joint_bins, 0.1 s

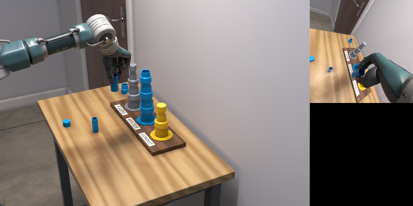R joints 53 117 -50 86 130 -70 -44, 329 -585 239, -1 1 -100, 96 27 -1, 18, tips 15 30 124, 24 63 125, 6 62 125, -10 43 56, -22 42 51. Torso joints 576. Base. Camera -598 -1414 796, 72 51 -47, 58 -82 -1

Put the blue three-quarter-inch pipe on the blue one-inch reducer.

114 118 152 116 120 120 133 7 128 128 128 128 128 128 128 128 128 128 128 128 128 128 128 128 128 128 128
